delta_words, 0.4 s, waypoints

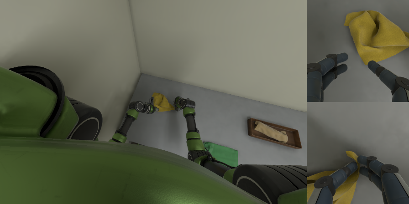R 202 918 363, -1 100 2, 39 2 -92, 0, tips 0 -9 147, 12 8 148, -12 9 147. L -9 863 349, 15 87 48, 93 4 -37, 36, tips 0 27 145, 12 -26 147, -12 -26 147. Base. Head 18 66. Camera 1764, 0 91 41, 100 0 0

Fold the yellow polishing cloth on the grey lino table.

R right 23 down 1 near 30 tipaway 1 cw 5 open 1t500512495i500489495m500492497 L close 1t500500500i500500500m500500500 B500500500
